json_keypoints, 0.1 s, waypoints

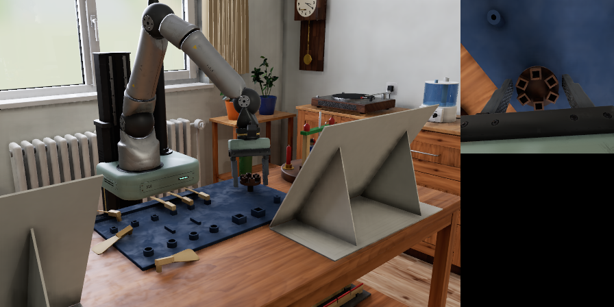R 535 86 36, 19 -10 -98, -50 -87 -1, 73. Base. Camera 1387 -678 431, -75 61 -26, 63 77 -1
{"arm": {"points": [513.0, 98.3, 152.9, 558.7, 126.7, 35.9, 512.1, 45.6, 35.4]}, "base": [0.0, 0.0, 0.000]}

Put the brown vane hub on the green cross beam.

{"arm": {"points": [513.9, 99.1, 153.0, 548.7, 109.4, 35.5, 522.1, 63.1, 35.7]}, "base": [0.0, -0.3, 0.000]}
